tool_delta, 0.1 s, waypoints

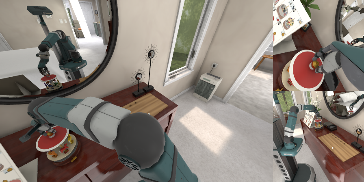R -429 461 270, 0 100 0, -92 0 39, 3, tips 2 34 125, 28 59 126, 6 45 69. Base. Camera 675, 0 60 80, 100 0 0

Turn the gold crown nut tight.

R500500500500500501497t512503499i492497498m500500499 B500500500
